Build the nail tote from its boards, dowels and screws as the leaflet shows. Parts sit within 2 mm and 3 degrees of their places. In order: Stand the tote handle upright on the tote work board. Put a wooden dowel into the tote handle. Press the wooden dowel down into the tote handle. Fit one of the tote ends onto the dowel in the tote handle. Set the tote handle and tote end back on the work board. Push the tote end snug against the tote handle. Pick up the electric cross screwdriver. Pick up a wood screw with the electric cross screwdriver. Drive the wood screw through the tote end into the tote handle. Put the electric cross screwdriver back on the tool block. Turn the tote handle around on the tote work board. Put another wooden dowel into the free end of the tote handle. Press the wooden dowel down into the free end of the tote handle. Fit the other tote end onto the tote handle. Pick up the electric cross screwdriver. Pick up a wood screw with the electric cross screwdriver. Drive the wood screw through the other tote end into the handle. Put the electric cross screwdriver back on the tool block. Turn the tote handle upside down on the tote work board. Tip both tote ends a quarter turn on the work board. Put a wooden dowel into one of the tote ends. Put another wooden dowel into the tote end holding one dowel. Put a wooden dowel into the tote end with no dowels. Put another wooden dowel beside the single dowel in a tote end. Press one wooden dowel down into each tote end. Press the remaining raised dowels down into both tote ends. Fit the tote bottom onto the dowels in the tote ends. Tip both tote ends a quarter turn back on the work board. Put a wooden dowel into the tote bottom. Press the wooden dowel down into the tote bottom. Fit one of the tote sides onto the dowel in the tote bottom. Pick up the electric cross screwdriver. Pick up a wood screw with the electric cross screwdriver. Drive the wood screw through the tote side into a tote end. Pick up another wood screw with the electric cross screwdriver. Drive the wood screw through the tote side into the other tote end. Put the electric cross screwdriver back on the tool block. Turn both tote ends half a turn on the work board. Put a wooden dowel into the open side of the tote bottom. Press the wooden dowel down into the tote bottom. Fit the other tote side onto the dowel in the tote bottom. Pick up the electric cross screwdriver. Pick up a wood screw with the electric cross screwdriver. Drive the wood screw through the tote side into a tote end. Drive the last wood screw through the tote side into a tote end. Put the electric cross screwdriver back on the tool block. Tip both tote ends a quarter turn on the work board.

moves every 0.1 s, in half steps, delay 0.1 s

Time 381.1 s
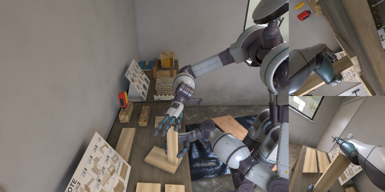C529 R520658431472588462448453429035t572628592i538677619m506690626e571644581 L523695434446509417584496445048t522476653i530407655m506408655e630685367

R500508500
hold
hold
hold
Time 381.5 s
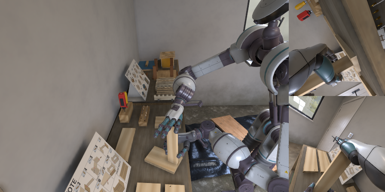C529 R519660431472588462448453429035t572628592i538677619m506690626e572646581 L523695434446509417584496445048t522476653i530407655m506407655e630685367

hold
hold
R500496500e495490503
Re495490503
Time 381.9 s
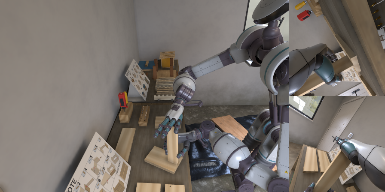C529 R519660431472588462448453429035t572628592i538677619m506690626e572646581 L523695434446509417584496445048t522476653i530407655m506407655e630685367

hold
hold
hold
hold
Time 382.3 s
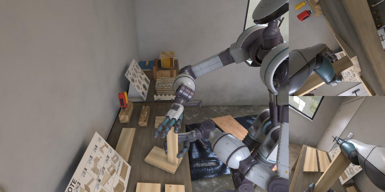C529 R519659431472588462448453429035t572628592i538677619m506690626e571644582 L523695434446509417584496445048t522476653i529407655m506407655e630685367

hold
hold
R500504500
R500510500
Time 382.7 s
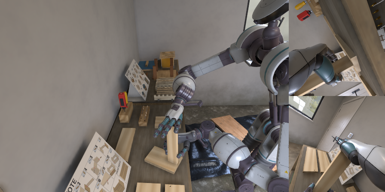C529 R519659431472588462448453429035t572628592i538677619m506690626e571644582 L523695434446509417584496445048t522476653i529407655m506407655e630685367

R500516500
R500516500
R502516501
R502516501
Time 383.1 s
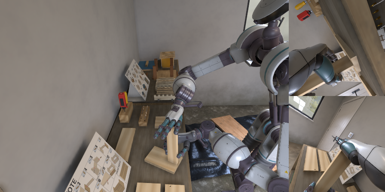C529 R519662431472588462449453429035t572628592i538677619m506690626e572646582 L523695434446509417584496445048t522476653i529407655m506407655e630685367

R500516500
hold
hold
hold
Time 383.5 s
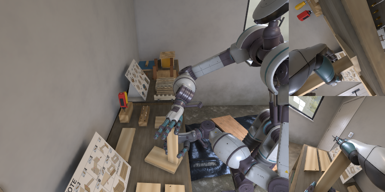C529 R520662431473588461448453429035t572628592i538677619m506690626e572646582 L523695434446508416584496445048t522476653i529407655m506407655e630685367

hold
hold
hold
hold
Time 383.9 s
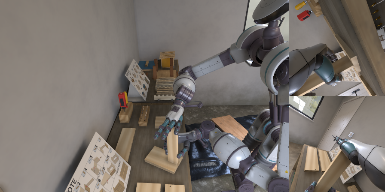C529 R520662431473588461448453429035t572628592i538677619m506690626e572646582 L523695434446509417584496445048t521476653i529407655m506407655e630685367

hold
hold
hold
Rt500499501
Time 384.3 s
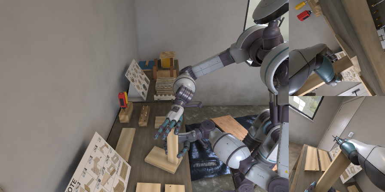C529 R520662431473588461448453429035t572628592i538677619m506690626e572646582 L523695434446509417584496445048t521476653i529407655m506407655e630685367

hold
hold
hold
Rt499500500
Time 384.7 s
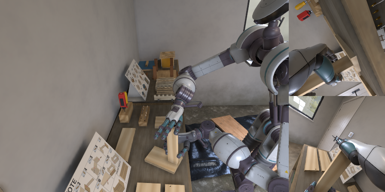C529 R520662431473588461448453429035t572628592i538677619m506690626e572646582 L523695434446509417584496445048t521476653i529407655m506407655e630685367

hold
hold
hold
R497512500t501500500
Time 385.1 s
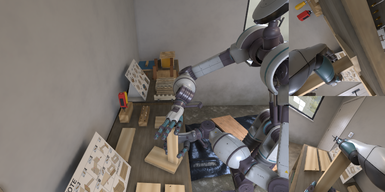C529 R520662431473588461448453429035t571628592i538677619m506690626e572646582 L523695434446509417584496445048t522476653i529407655m506407655e630685367

hold
hold
R498500499500500500500t500501500
R497500500
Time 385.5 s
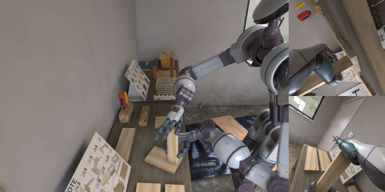C529 R520662431472588461449453429036t573627592i538677619m506690626e573646582 L523695434446509417584496445048t522476653i530407655m506407655e630685367

R497500500
R498496499498500496500t501500500
R501488496496500492500t499500500
R505484491490500487500t498501500
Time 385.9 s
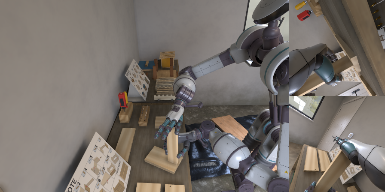C529 R520662431473588461448453429036t574628592i538677619m506690626e572646582 L523695434446509417584496445048t522476653i530407655m506407655e630685367

R508488486487500482500t499500500
R508494486488500483500t498501500
R506494489490500487500t501500500
R503498493t498501500
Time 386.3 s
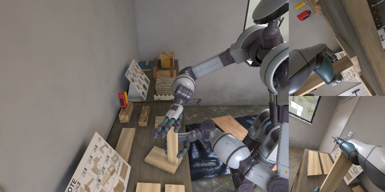C529 R521659428482587455443453432036t574628592i538677619m506690626e572646581 L523695434446509417584496445048t522476653i530407655m506408655e630685367

Rt498501500
Rt500500501
Rt501500500
hold
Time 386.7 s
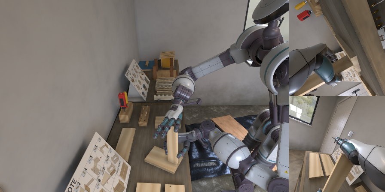C529 R522659427484587453442453433035t574628592i538677619m506690626e572647580 L523695434446509417584496445048t522476653i530407655m506408655e630685367

hold
hold
R500504500t497501500
R500510500
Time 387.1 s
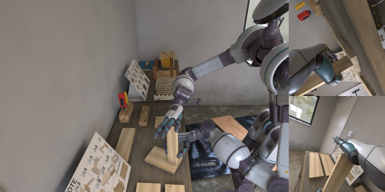C529 R522659427484587453442453433036t577627591i538677619m506690626e572647580 L523695434446509417584496445048t522476653i530407655m506408655e630685367

R502516501t497501500
R502516501
R500516500
R500516500
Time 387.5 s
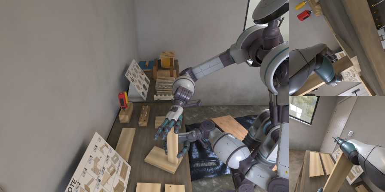C529 R522661427484587453442453433035t574628591i538677619m506690626e573648580 L523695434446509417584496445048t522476653i530407655m506408655e630685367

R500518500t499500500
R498514499500500497500
R500514497
hold
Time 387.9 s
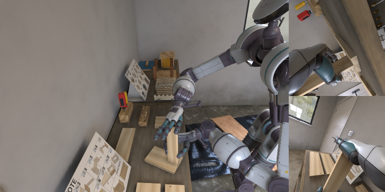C529 R522662428484587453442453433035t572628591i538677619m506690626e574649581 L523695434446508417584496445048t522476653i530407655m506407655e630685366

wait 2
R498516496
R498522496
R498528496
R500532497
R498538496
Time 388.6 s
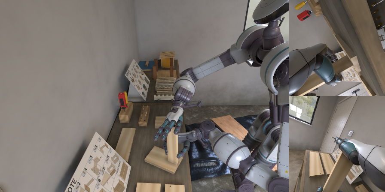C529 R522662428484587453442453433035t572628591i538677619m506690626e574649580 L523695434446508417584496445048t522476653i529407655m506407655e630685366

R498544496
R498546496t499501500
R499546494t500501500
R498548493
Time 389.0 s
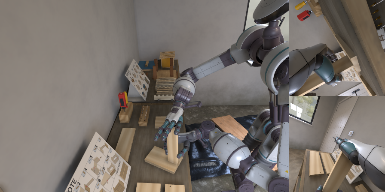C529 R522663428483587453443453433035t573628591i538677619m506690626e574649580 L523695434446508417584496445048t522476653i529407655m506407655e630685366

hold
R497550495t495501501
Rt496501501
Rt495501501
R496550492t496501501
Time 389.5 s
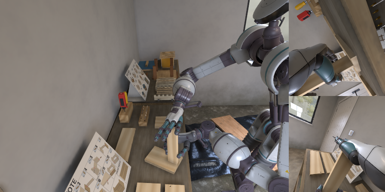C529 R522663428484587454443454432036t574628591i538677619m506690626e574649580 L524695434446508417584496445048t521476653i529407655m506407655e630685366

hold
Rt496501501
Rt497501501
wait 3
R495522496498500499500t495502500
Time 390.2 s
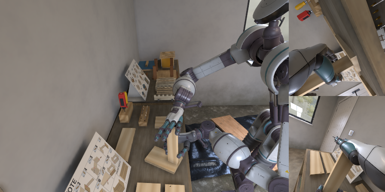C529 R522663428484587454443454433036t576627592i538677619m506690626e574649580 L524695434446508417584496445048t522476653i529407655m506407655e629685366

R495534496497500497500t494502500
R495526493t494502500
R498510499t494502500
R498488499
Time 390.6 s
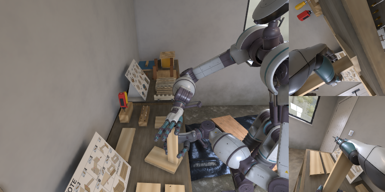C529 R522663428484587454443454433035t572628592i538677619m506690626e574650580 L523695434446509417584496445048t522476653i530407655m506407655e630685366

R497462500498502496500t496501500
R497432507503508497500t499501500e480468499
R499416514505514497500t502500500e474460494
R497412520511524496500e468458485
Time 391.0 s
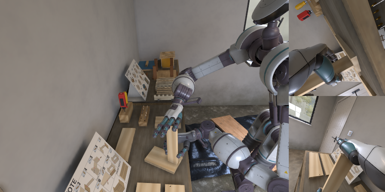C529 R522656428484588454440455434034t568629592i538677619m506690626e572647580 L523695434446509417584496445048t521476653i530407655m506407655e629685366

R496414525515530494500t503499500e463456476
R491414527515532494500t499500500e457448471
R491422527515532494500t502499500e457444471
R494440521514526496500
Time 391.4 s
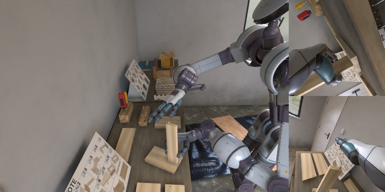C529 R520638434480591465427462443035t572628592i538677619m506690626e565638577 L523694434446508417584496445048t521476653i530407655m506407655e629685367

R496460515510518498500t501500500
R497482507506508499500
hold
Rt501500500
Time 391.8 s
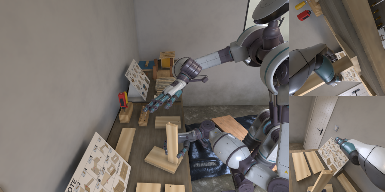C529 R519628437477594473419466451035t574628592i538677619m506690626e560631572 L523695434446509416584496445048t521476653i530407655m506408655e629685367

Rt501500500
hold
Rt501500500
Rt499500500
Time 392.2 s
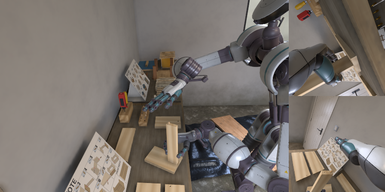C529 R519628437477594473420466451036t574627592i538677619m506690626e559630572 L523695434446509416584496445048t521476653i530407655m506408655e629685367

R502506501
Rt497501500
hold
Rt499500500
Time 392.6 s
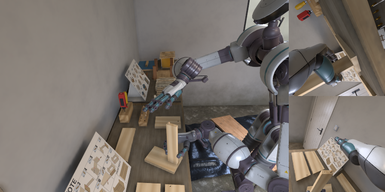C529 R519629437477594474420466451036t576627592i538677619m506690626e560631572 L523695434446509417584496445048t521476653i530407655m506408655e630685367

hold
Rt499500500
Rt499501500
hold
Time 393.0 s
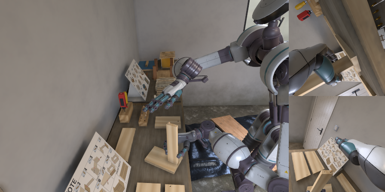C529 R519629437477594473420466451036t573627592i538677619m506690626e560631572 L523695434446509417584496445048t521476653i530407655m506408655e630685367

hold
hold
Rt501500500
hold
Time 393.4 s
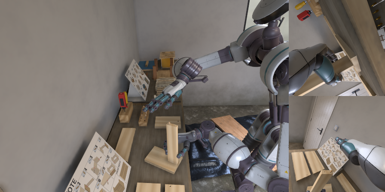C529 R519629437477594473420466451035t573628592i538677619m506690626e560631572 L523695434446509417584496445048t522476653i530407655m506408655e630685367

Rt499500500
Rt496501500
hold
Rt494502500
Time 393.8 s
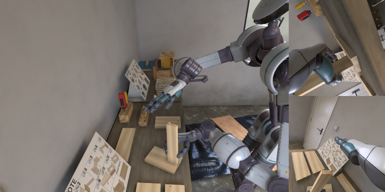C529 R519629437477594473420466451036t575627591i538677619m506690626e560631572 L523695434446509417584496445048t521476653i530407655m506408655e630685367

Rt497502500
Rt497501500
Rt501500500
Lt504464490i500526493m499514496
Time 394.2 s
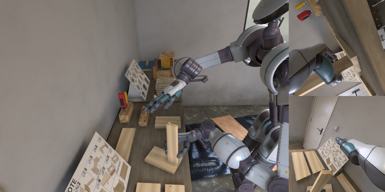C529 R519629437477594473420466451034t571629592i538677619m506690626e560631572 L523695434446509417584496445048t521476653i530407655m506408655e630685367

Lt502483497i500512498m500506498
Lt500501500i499500500m501500500
Li500499500m501499500
hold
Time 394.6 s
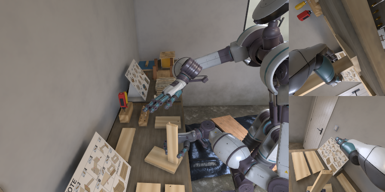C529 R519629437477594473420466451035t573628592i538677619m506690626e560631572 L523695434446509417584496445049t522477653i530407655m506407655e630685367

Lt500499500i500499500m500499500
Lt500501500i500499500m500498500
Lt500505500i500495500m500494500
Lt500509500i500490500m499492500
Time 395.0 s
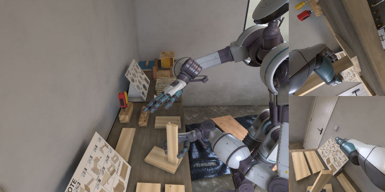C529 R519629437477594473420467451035t573628592i538677619m506690626e560631572 L523695434446509417584496445053t522479653i530405655m507405655e630685367

Lt500510500i500489500m499491500
Lt500510500i500489500m499490499
Lt500509500i500490500m500490499
Li500494500m500494500
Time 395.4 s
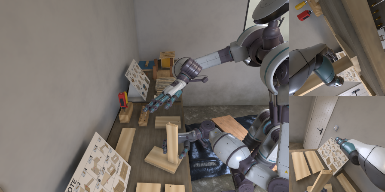C529 R519629437477594473420467451035t573628592i538677619m506690626e560631572 L523695434446509417584496445074t521489653i530393655m506395655e630685367

Li500498500
Lt500501500i500502500
L502500501
L503500505
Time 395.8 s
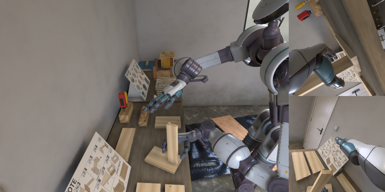C529 R519629437477594473420467451035t573628592i538677619m506690626e560631572 L523695434446509417584496445086t521495653i530388655m506389655e630685367

L508500512
L512498520
L521496532
L527496543
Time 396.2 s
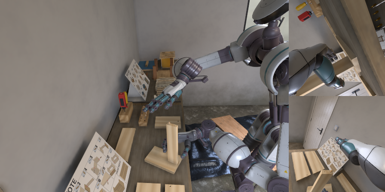C529 R519629437477594473420467451035t573628592i538677619m506690626e560631572 L525695436446509417584496445085t521495653i530389655m506389655e630686368

R500500500 L532496549
L533494552e504522539
L529494544
L519496531
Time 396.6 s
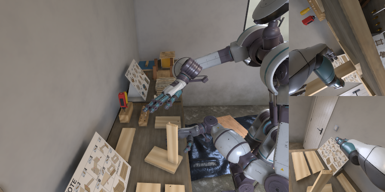C529 R519629437477594473420467451035t573628592i538677619m506690626e560631572 L531694445445509417583496445085t521495653i530389655m506389655e632690375

L510500516
hold
L502500501
hold
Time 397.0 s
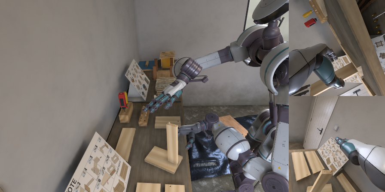C529 R519629437477594473420466451035t573628592i538677619m506690626e560631572 L534693450446509417584496445085t521495653i530389655m506389655e632692379

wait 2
Lt500503500i499496500m500509498
Lt500509500i496489500m500530485
Lt500515500i493484499m502551460
Lt500515499i493486498m502543449
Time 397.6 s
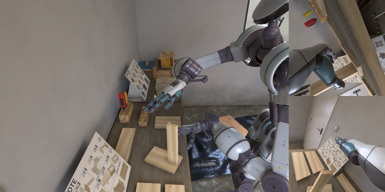C529 R519629437477594473420467451035t573628592i538677619m506690626e560631572 L534693450446509417584496445085t521501653i527381655m506410647e632692379

Lt500510498m503525455
hold
hold
Lm500501497
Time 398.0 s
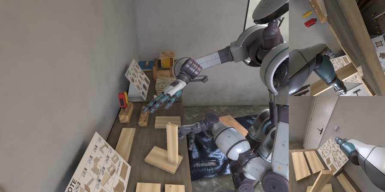C529 R519629437477594473420467451035t573628592i538677619m506690626e560631572 L534693450446509417584496445085t521513652i522371653m509445595e632692379

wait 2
Rt505497502i499497503m500497502
Rt523474516i493487514m499472520
Rt524439539i488470526m499408524
Rt496405555i487459528m501375483
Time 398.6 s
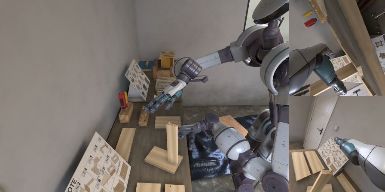C529 R519629437477594473420466451035t580623595i536674624m506683632e560631572 L534693450446509417584496445085t521514652i522371653m508446593e632692379

Rt443389548i490469518m503399447
Rt430418527i495480509m503454444
Rt444449504
Rt475477496m500498492
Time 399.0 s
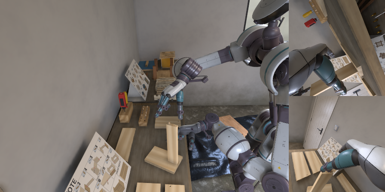C529 R519629437477594474420466451064t549508656i522631652m508556601e560631572 L534693450446509417584496445085t521514652i522371653m508446593e632692379

Rt489489497
Rm500500499
hold
hold
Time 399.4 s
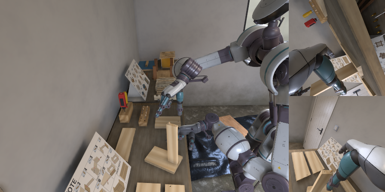C529 R519629437477594473420466451085t522486652i522629653m508554593e560631572 L534693450446509417584496445085t521514652i522371653m508446593e632692379

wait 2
R500506516500502497500t500508502i500497501 L500490503508502499500t500491502i500503501
R502512535498506496500t500511502i500494502 L499478507517506498500t501488502i500506502
R504524565493510492500t500514501i500491502 L499458514529510495500t500485501i499509501
R508532586489512491500t500512500i500489501e553528581 L501444518542512493500t500487500i500510501e494494488
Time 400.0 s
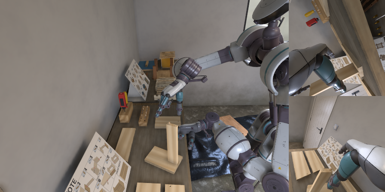C529 R519630440478594474418468452078t522492653i522627654m509555593e561632575 L533692450444513418583499444077t521507653i522373654m508446593e632692379

R507540606489514488500t500510499i500489500 L499438520547514492500t500490500i500510500
R506538610489514488500t500509500i500490500 L498444522545514492500t500490500i500510500
R508542612490514487500t500510500i500490500 L497460520538510494500t500491500i500510500
R508544609489514488500i500490500e588516599 L495474522532508495500i500511500
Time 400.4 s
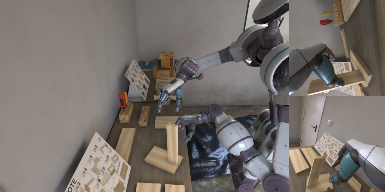C529 R521637459482593468412470462057t522506653i522613655m509555593e574638593 L533682455439539431578512438056t522493653i521387655m508446593e632691376

R508544612490516487500i500490500e593506598 L495486529532506492500t500496500i500511500
R508544612490516487500t500503500i500497500e597502593 L491492539537506489500t500497500i500505500
R508546609489516488500t500503500i500496500e600500586 L488492550543506485500t500497500i500504500
R507554606489514488500t500503500i500497500 L489496555549506480500t500497500i500502500
